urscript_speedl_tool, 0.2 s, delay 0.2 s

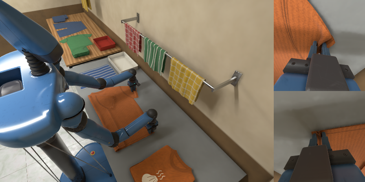R 100 1118 687, 1 100 0, -87 1 -50, 19. L -49 1118 1165, 1 100 0, 87 -1 50, 20. Base. Camera 1133, -1 70 72, 100 1 0

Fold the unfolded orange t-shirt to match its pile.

speedl(in_tool([0.001, 0.001, 0.004, 0.02, 0.01, 0.00]), a=5) # right
rq_move(242) # right
speedl(in_tool([0.002, 0.001, 0.005, -0.03, 0.00, 0.00]), a=5) # left
rq_move(241) # left
set_base([0.000, 0.000, 0.00])
